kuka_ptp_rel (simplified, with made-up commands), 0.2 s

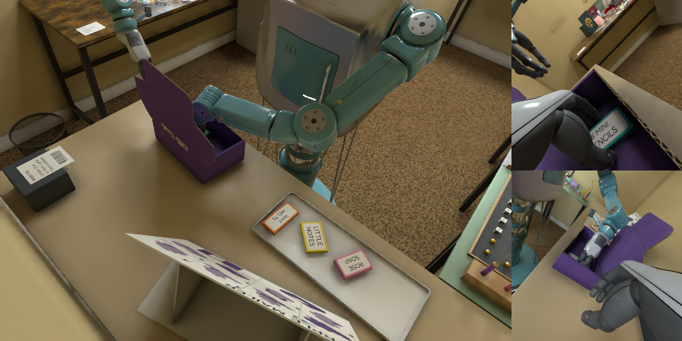R joints 17 83 -20 104 115 -64 -66, 387 -384 136, 0 0 -100, 30 95 0, 26, tips 15 26 125, 21 67 126, 4 68 125. L joints 65 -8 -88 69 70 -49 -21, 374 -195 19, 0 0 -100, 7 100 0, 56, tips 15 -11 124, 21 -82 126, 4 -82 125. Torso joints 313. Base. Camera 876 433 790, -52 -39 -76, -66 75 8

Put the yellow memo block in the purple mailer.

L: PTP_REL {A1 0.78, A2 0.30, A3 0.44, A4 1.40, A5 -0.11, A6 -0.93, A7 1.14}
L: GRIP(56.2)
